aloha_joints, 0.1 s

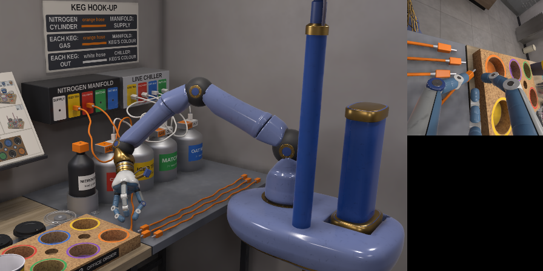R joints -14 58 11 78 35 73 -63, 439 326 61, -56 50 -66, 49 84 23, 27, tips 0 -22 147, 18 11 147, -19 11 147. Torso joints 581. Base. Camera -568 1346 702, 56 -79 -26, -81 -58 2
[-0.242, 1.014, 0.201, 1.362, 0.606, 1.268, -1.102, 0.19, 0.000, -0.022, 0.147, 0.018, 0.011, 0.147, -0.019, 0.011, 0.147, 0.581, 0.000, 0.000, 0.000]

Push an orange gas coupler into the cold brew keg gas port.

[-0.260, 1.126, 0.205, 1.222, 0.598, 1.399, -1.027, 0.19, 0.000, -0.022, 0.147, 0.019, 0.010, 0.147, -0.019, 0.011, 0.147, 0.581, 0.000, 0.000, 0.000]
